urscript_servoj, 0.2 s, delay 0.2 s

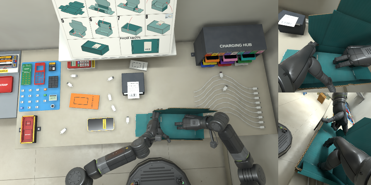R joints 45 32 -36 93 76 -84 -47, 474 -133 837, 1 0 -100, 11 99 0, 69, tips 15 7 125, 24 88 125, 6 94 125, -10 40 62, -21 40 56. L joints 59 35 -75 109 33 -48 110, 486 -25 865, -1 -77 -63, -97 -14 18, 96, tips 16 37 106, 19 -131 106, 4 -131 108, -10 -33 66, -19 -30 72. Torso joints 267. Base. Camera 421 124 1984, 22 -1 -98, -6 -100 0
servoj([0.7855, 0.5588, -0.6270, 1.6234, 1.3310, -1.4736, -0.8148]) # right
rq_move(72) # right
set_thumb([0.015, 0.007, 0.125]) # right
set_index([0.024, 0.088, 0.125]) # right
set_middle([0.006, 0.094, 0.125]) # right
set_ring([-0.010, 0.040, 0.062]) # right
set_little([-0.021, 0.040, 0.056]) # right
servoj([1.0245, 0.6161, -1.3092, 1.9069, 0.5750, -0.8361, 1.9145]) # left
rq_move(0) # left
set_thumb([0.016, 0.037, 0.106]) # left
set_index([0.019, -0.131, 0.106]) # left
set_middle([0.004, -0.131, 0.108]) # left
set_ring([-0.010, -0.033, 0.066]) # left
set_little([-0.019, -0.030, 0.072]) # left
set_torso([0.267])
set_base([0.000, 0.000, 0.0000])

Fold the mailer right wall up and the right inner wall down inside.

servoj([0.7813, 0.5580, -0.6421, 1.6127, 1.3134, -1.4779, -0.8169]) # right
rq_move(71) # right
set_thumb([0.015, 0.005, 0.125]) # right
set_index([0.024, 0.089, 0.125]) # right
set_middle([0.006, 0.090, 0.125]) # right
set_ring([-0.010, 0.041, 0.062]) # right
set_little([-0.021, 0.039, 0.056]) # right
servoj([1.0103, 0.6046, -1.3218, 1.8988, 0.4876, -0.8199, 1.9396]) # left
set_thumb([0.015, 0.036, 0.106]) # left
set_index([0.021, -0.130, 0.106]) # left
set_middle([0.005, -0.131, 0.108]) # left
set_ring([-0.010, -0.032, 0.067]) # left
set_little([-0.018, -0.031, 0.067]) # left
set_base([0.000, 0.000, -0.0003])
